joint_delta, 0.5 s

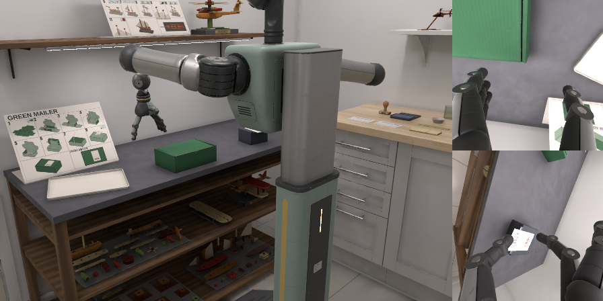R joints 118 110 -122 127 -47 -6 73, 467 -418 979, 63 27 -73, 61 40 68, 39, tips 0 -34 145, 23 102 129, 0 23 147, -23 102 129. L joints 99 19 -108 65 -72 15 47, 669 131 956, 7 -10 -99, 3 99 -10, 126, tips 0 72 146, 23 -74 147, 0 -72 147, -23 -72 147. Torso joints 749. Base. Camera -849 1020 1423, 71 -63 -31, -67 -74 -1

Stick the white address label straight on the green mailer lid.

R533593421423629563568489t500509499i500500501m500498500r500501500 L500500499498500501499499t500503499i500500500m500499500r500498500 B500500500
